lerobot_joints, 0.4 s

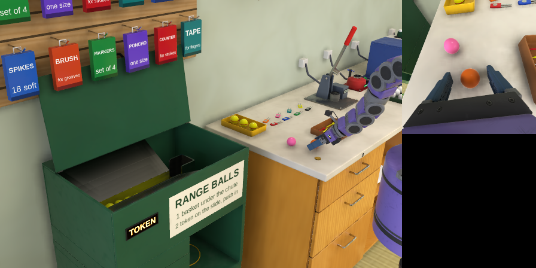R joints 42 26 -24 18 -56 -12 -146, 700 2 926, 58 45 -67, 61 -79 0, 80. Torso joints 274. Base. Camera -944 1100 1850, 86 -29 -42, -31 -95 1
{"j1.pos": 42.0, "j2.pos": 26.5, "j3.pos": -24.3, "j4.pos": 18.2, "j5.pos": -55.9, "j6.pos": -11.7, "j7.pos": -145.9, "grip.pos": 85, "t1.pos": 273.8, "forward.pos": 0.0, "left.pos": 0.0, "turn_left.pos": 0.0}

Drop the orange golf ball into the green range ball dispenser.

{"j1.pos": 41.9, "j2.pos": 26.5, "j3.pos": -24.2, "j4.pos": 18.2, "j5.pos": -56.1, "j6.pos": -11.7, "j7.pos": -145.7, "grip.pos": 37, "t1.pos": 273.8, "forward.pos": -0.1, "left.pos": 0.0, "turn_left.pos": 0.0}
